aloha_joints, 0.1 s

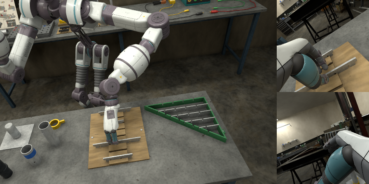R joints 69 7 -15 133 26 -86 69, 659 30 488, 39 83 -41, 90 -24 38, 119, tips 21 -14 152, 30 130 154, 6 130 155. L joints 64 88 -56 107 45 -52 67, 648 626 53, 7 4 -100, -87 -49 -8, 12, tips 22 -41 154, 33 -74 154, 9 -74 155. Torso joints 471. Base. Camera 1122 1021 890, -66 -32 -68, -37 93 -8
[1.115, 1.532, -0.976, 1.868, 0.779, -0.912, 1.171, 0.10, 0.022, -0.041, 0.154, 0.033, -0.074, 0.154, 0.009, -0.074, 0.155, 1.204, 0.117, -0.263, 2.327, 0.450, -1.502, 1.204, 1.00, 0.021, -0.014, 0.152, 0.030, 0.130, 0.154, 0.006, 0.130, 0.155, 0.471, 0.000, 0.000, 0.000]

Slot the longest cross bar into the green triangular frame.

[1.105, 1.524, -0.982, 1.864, 0.757, -0.907, 1.184, 0.10, 0.022, -0.042, 0.153, 0.033, -0.074, 0.154, 0.009, -0.074, 0.155, 1.204, 0.117, -0.264, 2.327, 0.450, -1.502, 1.204, 1.00, 0.021, -0.014, 0.152, 0.030, 0.130, 0.154, 0.006, 0.130, 0.155, 0.471, 0.000, 0.000, 0.000]
